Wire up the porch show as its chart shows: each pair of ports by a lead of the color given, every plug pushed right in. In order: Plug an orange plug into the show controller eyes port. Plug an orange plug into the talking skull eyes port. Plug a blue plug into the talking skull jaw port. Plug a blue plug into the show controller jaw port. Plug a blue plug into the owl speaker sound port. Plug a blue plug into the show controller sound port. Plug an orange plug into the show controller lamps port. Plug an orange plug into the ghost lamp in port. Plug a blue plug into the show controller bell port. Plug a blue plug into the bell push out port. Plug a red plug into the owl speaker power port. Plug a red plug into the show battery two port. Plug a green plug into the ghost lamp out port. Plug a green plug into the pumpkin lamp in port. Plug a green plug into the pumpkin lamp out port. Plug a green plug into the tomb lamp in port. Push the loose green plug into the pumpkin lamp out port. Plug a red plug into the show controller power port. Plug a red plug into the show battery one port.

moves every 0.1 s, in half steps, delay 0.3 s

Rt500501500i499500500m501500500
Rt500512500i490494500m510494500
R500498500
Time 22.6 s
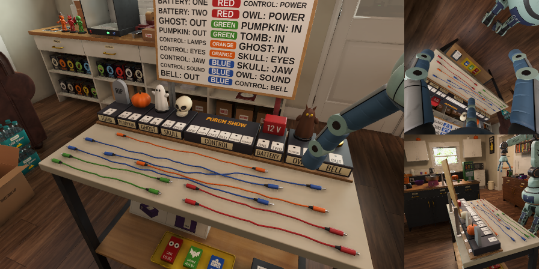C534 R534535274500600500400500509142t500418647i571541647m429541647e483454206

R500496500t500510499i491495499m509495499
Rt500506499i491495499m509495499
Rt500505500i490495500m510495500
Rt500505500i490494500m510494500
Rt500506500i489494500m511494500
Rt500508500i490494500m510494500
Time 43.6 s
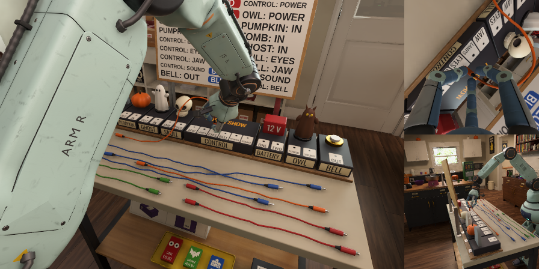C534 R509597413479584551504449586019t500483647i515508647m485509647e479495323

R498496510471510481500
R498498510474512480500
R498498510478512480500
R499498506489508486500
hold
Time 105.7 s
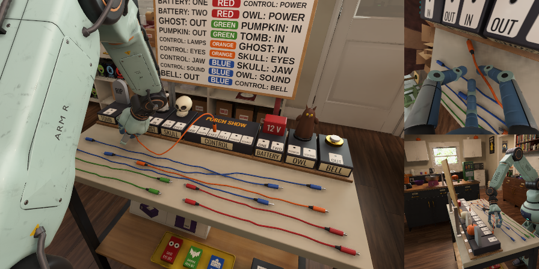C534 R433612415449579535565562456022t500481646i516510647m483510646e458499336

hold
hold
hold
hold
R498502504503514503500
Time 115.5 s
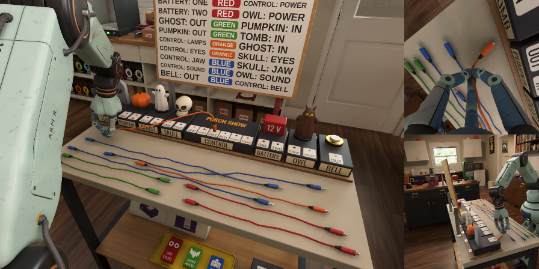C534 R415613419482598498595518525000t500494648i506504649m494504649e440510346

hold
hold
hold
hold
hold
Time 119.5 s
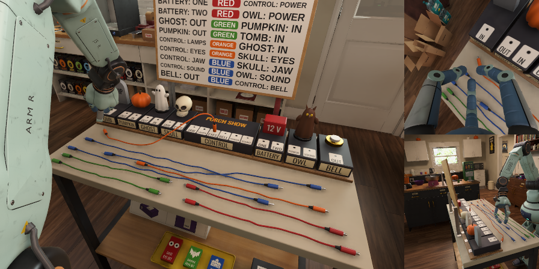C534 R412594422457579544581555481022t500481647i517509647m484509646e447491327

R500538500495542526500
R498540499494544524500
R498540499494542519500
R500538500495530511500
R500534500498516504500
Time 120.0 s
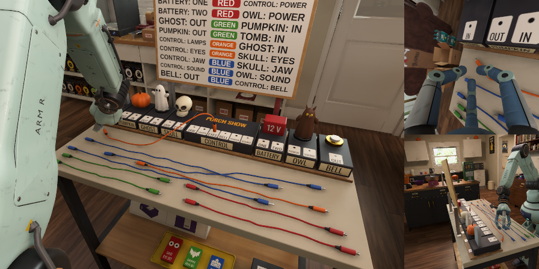C534 R412604423455568557550573453022t500481647i517509647m484509646e448495332

R500520500
hold
R500500500
hold
hold
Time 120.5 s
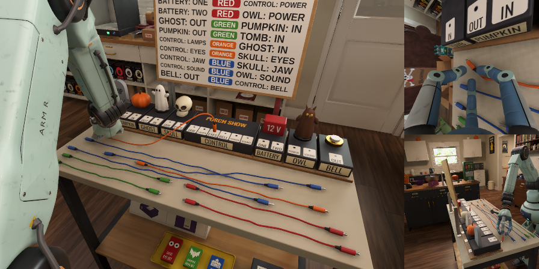C534 R412612424461567563535574443022t500481647i517509647m484509646e445498336

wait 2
R499500502
R495502507
R494502508
R494502508
R493502510
R495504511
R496504509499502502500
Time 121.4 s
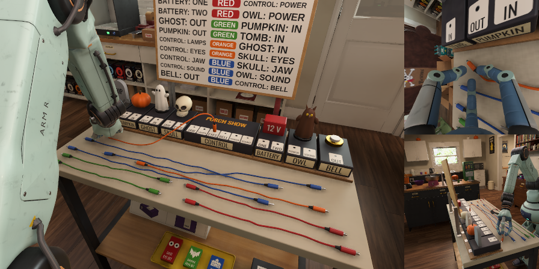C534 R412613425461567563536574443022t500481647i517509647m484509646e445499337

R494502508
R494502508
R496504509
R496504509
R494504508
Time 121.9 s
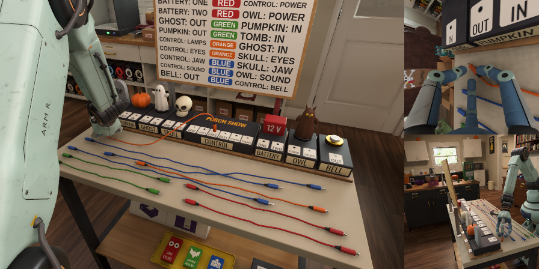C534 R410613427461567564534574443022t500481647i517509647m484509646e444501338

R495506507
R498510505
R498510504
R499512502
R500512500
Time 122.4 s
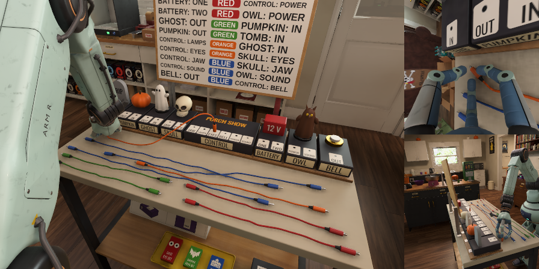C534 R409615429461567564534574443022t500481647i517509647m484509646e443503340

R500510500
R500498500
Ri500504501
hold
Ri500501500
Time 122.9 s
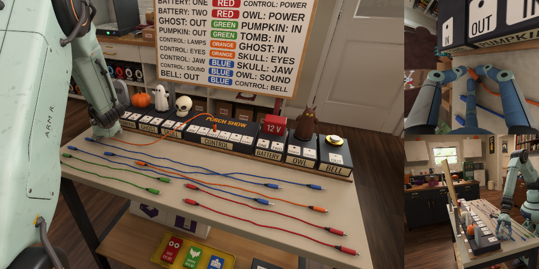C534 R409617430461567564534575443021t500481647i516507646m484508646e443504341

Ri500502500
hold
Rt500503499i498500499m502499499
R500502500t500507497i493496497m507496497
Rt500511495i487493494m512493494
Rt500511494i486492492m514492492
R500500500t500507496
R500504500t500508496i483493490m517493490
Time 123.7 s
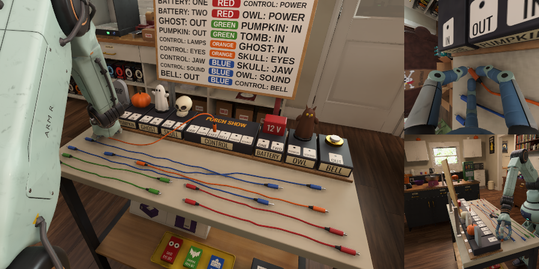C534 R408617430461567564534574443016t500484646i514508645m486508645e443504341

R500506500t500507496i482493489m518493489
R500508500
R500506500
R500504500
R500504500m517495490
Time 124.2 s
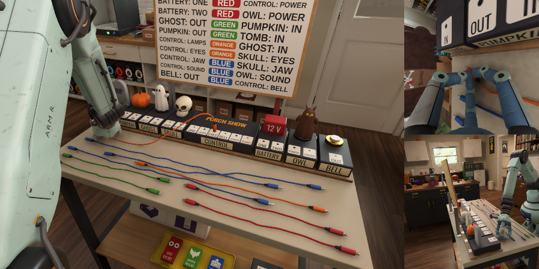C534 R408618430461567564534574443002t500494641i510502643m490502643e443505342

hold
hold
R505486498502498496500
R513466495503494493500
R516452494508482482500
R516450494511468470500t500506497
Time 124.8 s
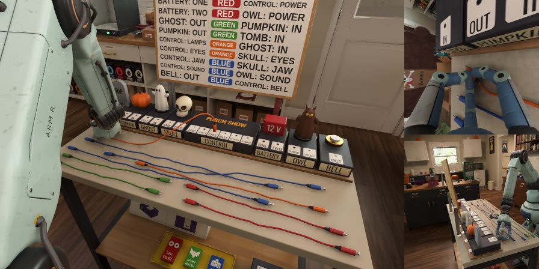C534 R409618430461567564535574443002t500494641i510502643m490502643e443505342

R516450494513464464500
R516452494516464463500
R517454490517466462500m518495489
R522456490515468461500
R529460489513468460500
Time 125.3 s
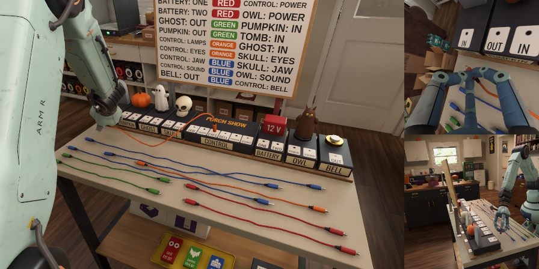C534 R413605428463570561563567462002t500494641i510502643m490502643e445497334

R535468485513470460500
R539476482512470457500
R544484480510470457500
R546490481510470457500
R546494479510470457500m518496490
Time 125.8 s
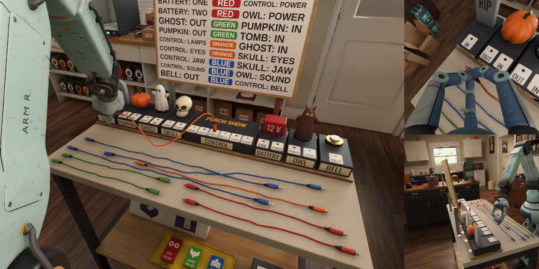C534 R421595424472574561591540493002t500494641i510502643m490502643e447489325

R546496479508472458500
R547498477509472456500
R547498477509470456500
R549498478508470458500
R552500477508470458500
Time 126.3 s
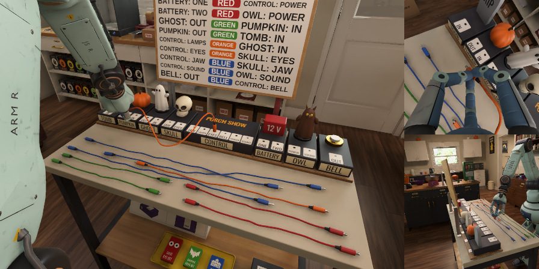C534 R434592419486577562597500523002t500494641i510502643m490502643e449484318

R550498476508470458500
R551498474507468459500
R552498477507468459500
R555500478507468459500
R556498477507466459500
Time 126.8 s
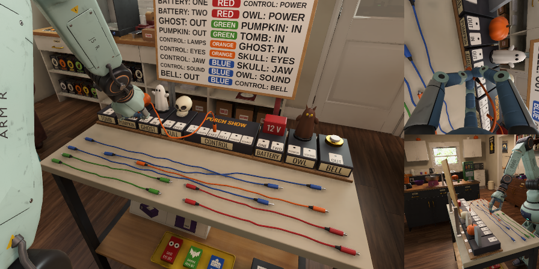C534 R447590413499576565578460548002t500494641i510502643m490502643e451481312

R557496475505466459500
R559498476505466459500
R562502484505466459500
R561508496504468462500
R554520522501476474500
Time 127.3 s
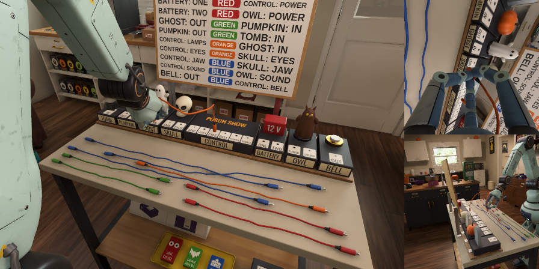C534 R462589406506571570538434564002t500494641i510502643m490502643e454479306

R542530545499488487500
R527532553501496494500
R515528550
R508522541
R507516529
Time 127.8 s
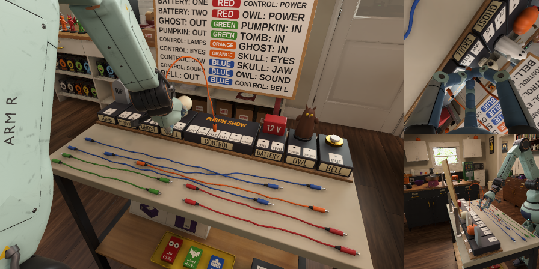C534 R476594411507568573507427568002t500494641i510502643m490502643e458482312

R504508517
hold
hold
hold
hold
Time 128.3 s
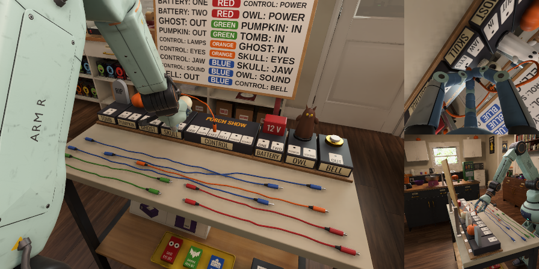C534 R478599420507568573506427568002t500494641i510502643m490502643e461488321

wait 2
R501502503497500501500
R501502507
R500504509495500502500
R500504509495500502500
R502504510495500502500
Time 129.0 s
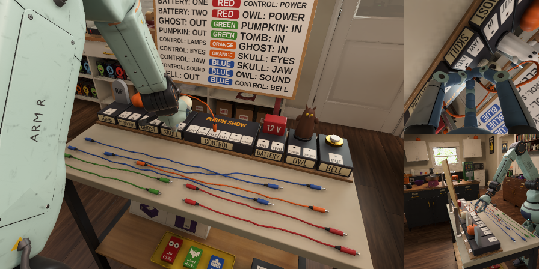C534 R478599420507569572506427568002t500494641i510502643m490502643e461488322

R502504510495500502500
R503504508
R503504508497500501500
R505506509
R506508507
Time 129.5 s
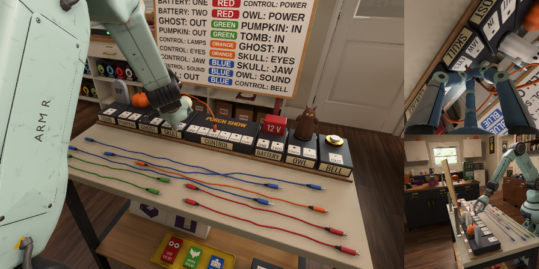C534 R479600422506572569508431572002t500494641i510502643m490502643e461489323

R503508503
R500506500
hold
R501506498
R501508498m518495489
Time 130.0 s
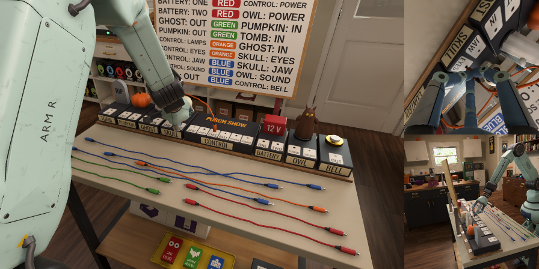C534 R480602424505573568508431572001t500495641i510502643m490502643e462491325

R500508500
R500508500
hold
Ri482493488
hold
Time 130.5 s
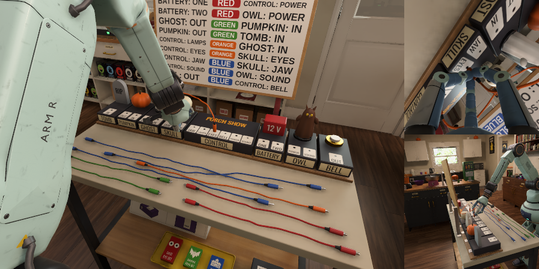C534 R480602424505572569508431572001t500495641i510503643m490503643e462491326

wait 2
Rt500508494i478491484m521492485
Rt500509494i477490483m522491484
R500508500t500509494
R501510498
hold
R501510498
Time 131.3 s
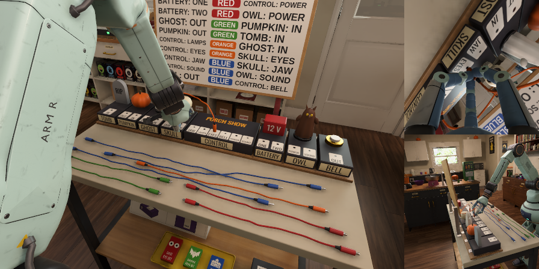C534 R480602424505572569508431572001t500496640i510503643m490503643e462491326

hold
hold
hold
R498506499t500504497i487495492m512495493
R498502499t500500499i499500500m501500500
R500498500t500498500i502501500m498501500
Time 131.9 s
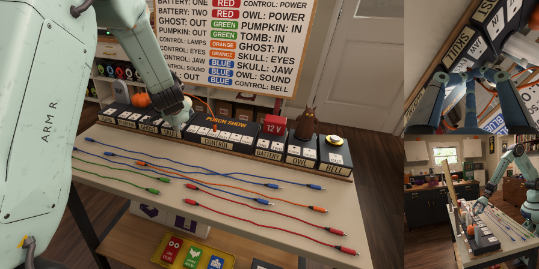C534 R480603424505572569508431572000t500496640i510503643m490503643e462492326

R500498500496500498500
R499492502489502491500
R498486504479506484500
R498484505470508484500
R499484506465508489500
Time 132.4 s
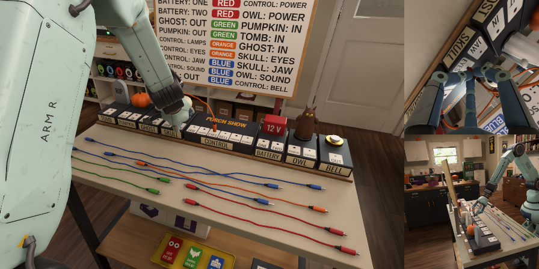C534 R480602423507574567507433574005t500494640i512504643m488504643e462491326

R500484504465506495500
R500484504466502503500t500496502i501502501m499502501
R501488507466500509500t500492504i502503502m497503502
R502490510468500514500t500491505i503504503m497504503
R503492512472498518500t500493504i503504502m497503502
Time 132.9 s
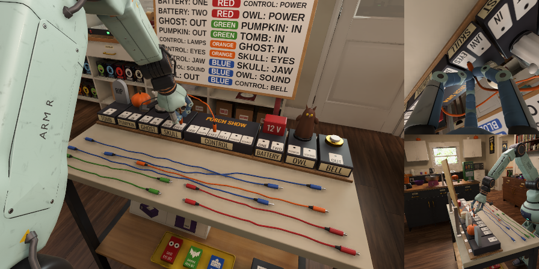C534 R480598424517589542507456590005t500494640i512504643m488504643e458492327

R503494512477496518500t500495502m498502501
R501498507486498511500
R501500503496500505500t500498501
hold
hold
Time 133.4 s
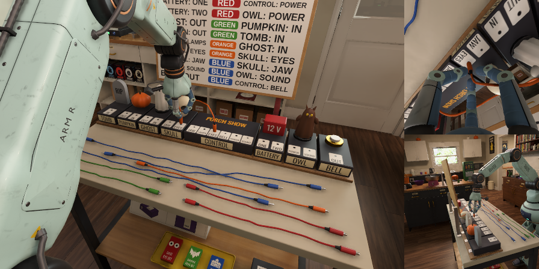C534 R480596426503598518509482598019t500483646i516509646m484508646e461500336

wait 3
R500502500
Rt500505500i496498500m504498500
R500502500
R500502500t500505500m504498500
Rt500505500i496498500m504498500
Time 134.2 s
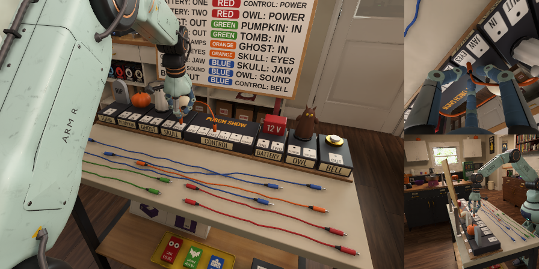C534 R480596426502598517509482598021t500481647i516509646m484509646e462501337

R501504498t500505500i496498500m504498500
R499504497t500505500i496498500m504498500
R499504497t500505500i496498500m504498500
R499506497t500500499i496498500m499500500
R499510497t500502499i498499499m503498499
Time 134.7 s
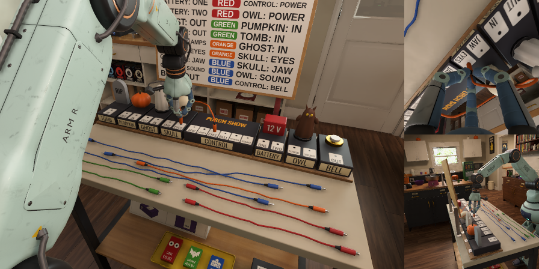C534 R480597426502598517509482598007t500489647i511506646m490506646e462501337

R500514496t500506497i494496496m507495496
R502514496t500509496i490494493m512493493
R502518496t500509496i489493493m513492492
R499522497
R499524497m513492493
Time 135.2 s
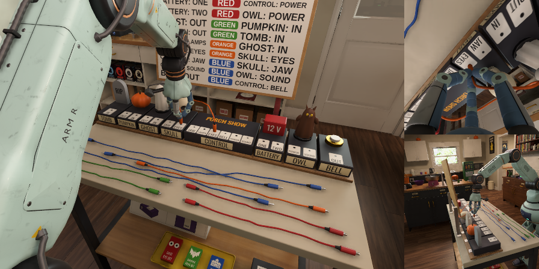C534 R480598425502598518509482598003t500493646i508505647m490506647e462501337

R498524499
hold
hold
R500518500
hold
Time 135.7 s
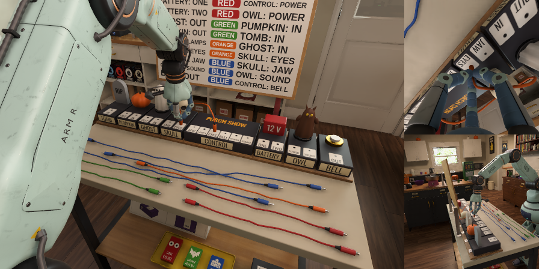C534 R480600425502598518509482598001t500495646i507505646m490506647e462501337

R500516500t500506497i491494495m512492494
R500508500t500499499i497497497m505496496
R500502500t500490501i505502500m497501499
R500498500t500487501i508504500m493503499
R500492496t500487501i509504501m493503500
R499486488t500494501i506503501
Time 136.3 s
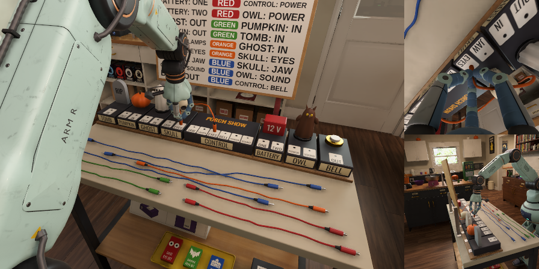C534 R480599425502598518509482598003t500493645i508506646m490507647e462501337

R498482475i502501501m498501501
R498480460t500501500
R497472448
R494462438
R485454441
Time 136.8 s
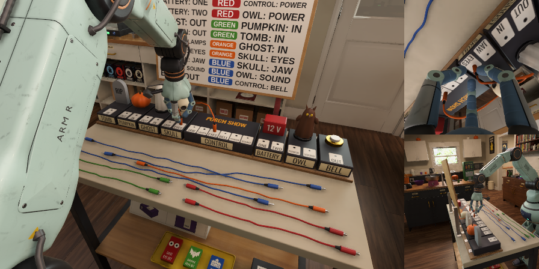C534 R479596421502598518509482598023t500480647i517510647m483510647e461498334

R466448454
R451450472496508505500
R444462484489524515500
R440480493484536521500
R436494502482542525500
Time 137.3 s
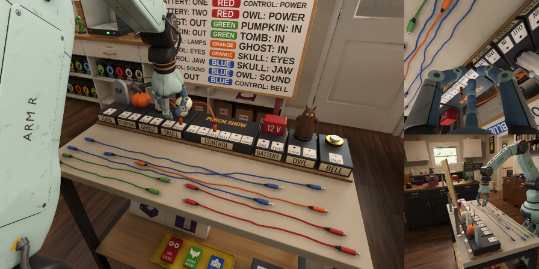C534 R473585407502598518510482598022t500481647i517510647m483510647e458486320

R434504506483542528500
R437508509483542528500
R436512511484542526500
R436512511484542526500
R437512509484544526500
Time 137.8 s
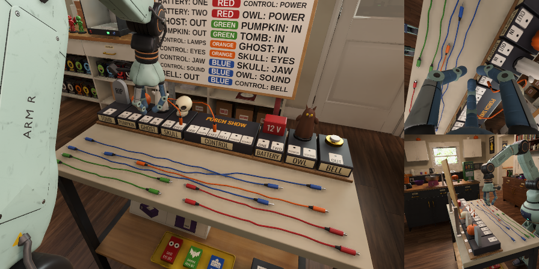C534 R456581406485599507546501589022t500481647i517510647m483510647e456487321

R436512511484544526500
R434512510485542528500
R437512509486542527500
R438512508484542526500
R437512509484544526500
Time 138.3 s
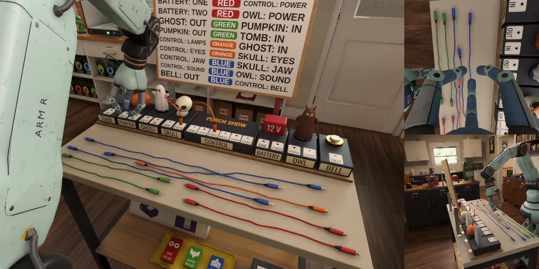C534 R437584409464593503574527561022t500481647i517510647m483510647e454491327

R437516509486544527500
R438520508486542527500
R442528507484544526500
R449540506484544526500
R459550504486542527500
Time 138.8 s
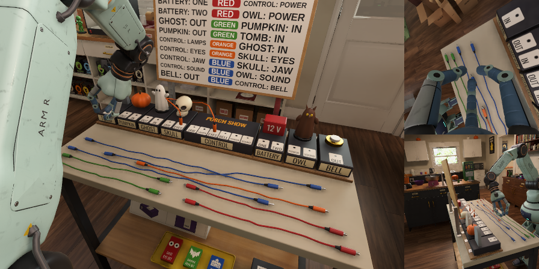C534 R419588412444582509582553522022t500481647i517510647m483510647e453493330

R471560501486542527500
R483566499488536521500
R490566498493522512500
R492558499498510505500
R494546499
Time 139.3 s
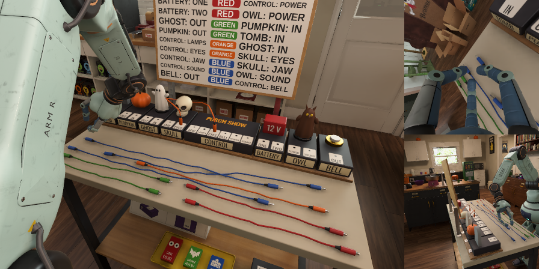C534 R407600413432569523567572482022t500481647i517510647m483510647e451497335

R496532500
R497514501
hold
hold
hold
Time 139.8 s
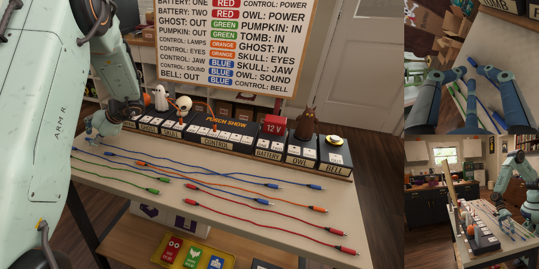C534 R405613414431567527563574476022t500481647i517510647m483510647e451504341

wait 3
R498500499
R495502502500502500500
R491504505
R490504507
R492502508
R493502506
R491502505500502500500
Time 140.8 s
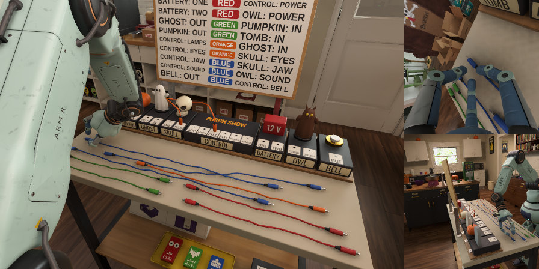C534 R404613414431567527563574476022t500481647i517510647m483510647e450504342

R490502507
R490502507
R491502505
R491504505500502500500
R493504506
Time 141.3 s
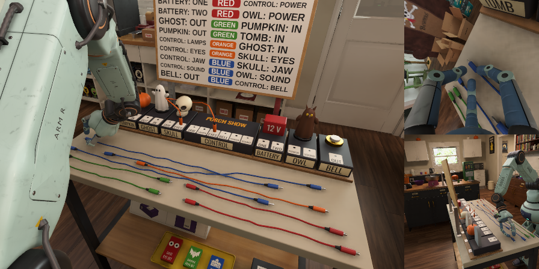C534 R402614416431567528562574475022t500481647i517510647m483510647e449506343

R493504506
R493504506
R494506504
R495510502
R497510501
